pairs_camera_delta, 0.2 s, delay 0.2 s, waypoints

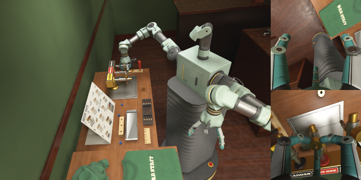R -80 -185 1774, 8 75 65, -70 51 -50, 28, tips 0 -22 131, 19 9 132, -17 15 132. L 334 199 889, 8 76 65, -100 4 8, 142, tips 0 82 147, 71 -41 147, -71 -41 147. Base. Camera 1204, -8 -76 -65

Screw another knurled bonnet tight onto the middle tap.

R: position x=+0 y=-1 z=+1 rotation rx=+0.0 ry=+0.3 rz=+0.2 grip=+10 thumb thumb_x=+0 thumb_y=-4 thumb_z=+0 index index_x=+4 index_y=+3 index_z=+0 middle middle_x=-5 middle_y=+2 middle_z=+0 | L: position x=+0 y=+0 z=+0 rotation rx=+0.0 ry=+0.3 rz=+0.3 | base forward=+0 left=+0 turn_left=+0.0
